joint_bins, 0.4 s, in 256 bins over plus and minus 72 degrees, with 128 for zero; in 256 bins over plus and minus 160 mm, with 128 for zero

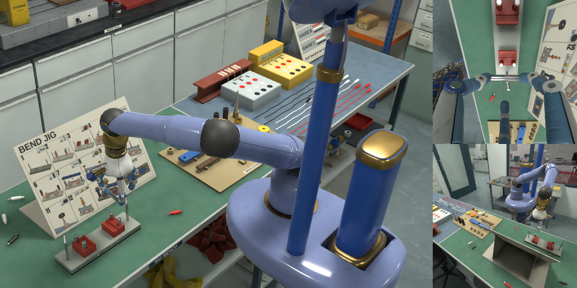R joints -85 58 -71 91 55 73 35, 435 339 160, 1 -1 -100, 86 -50 2, 61, tips 0 -34 147, 30 19 147, -39 22 147. Torso joints 595. Base. Camera -541 1114 1218, 51 -64 -58, -75 -66 5

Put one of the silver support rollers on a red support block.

136 145 137 95 134 133 150 82 128 128 128 128 128 128 128 128 128 129 128 128 128
